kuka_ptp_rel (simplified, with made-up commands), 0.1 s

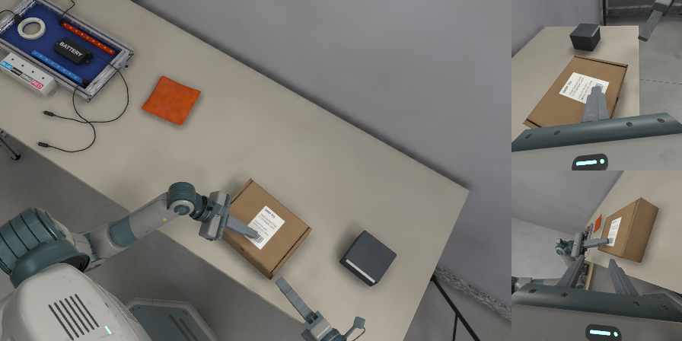R joints 10 48 -28 113 -65 53 7, 457 -121 994, 7 97 -25, 17 -26 -95, 60. L joints 1 11 -14 127 -142 80 -27, 504 54 917, 45 -62 -64, -81 -59 0, 0. Torso joints 825. Base. Camera 198 -164 2209, 32 26 -91, 75 -66 8

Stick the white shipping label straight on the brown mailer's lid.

R: PTP_REL {A1 -0.02, A2 0.04, A3 0.01, A4 0.10, A5 -0.02, A6 -0.05, A7 0.06}
L: PTP_REL {A1 0.53, A2 0.89, A3 1.39, A4 1.40, A5 1.67, A6 1.59, A7 0.71}
L: GRIP(40.0)
